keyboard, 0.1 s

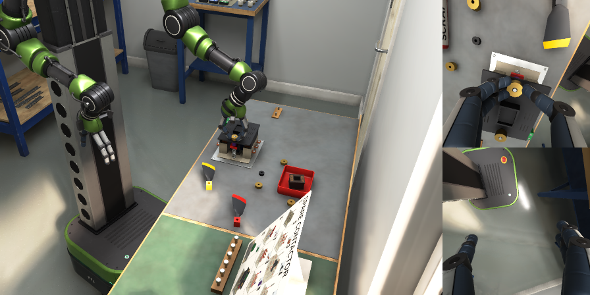R -408 845 1145, 2 100 -4, 77 -4 -64, 126, tips 0 -75 146, 12 74 147, -12 74 147. L 66 873 1290, 5 100 -1, -98 6 17, 17, tips 0 17 144, 12 -16 146, -12 -17 146. Base. Camera 1732, 1 58 81, 100 -2 0

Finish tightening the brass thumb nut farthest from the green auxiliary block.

L> e12 x15
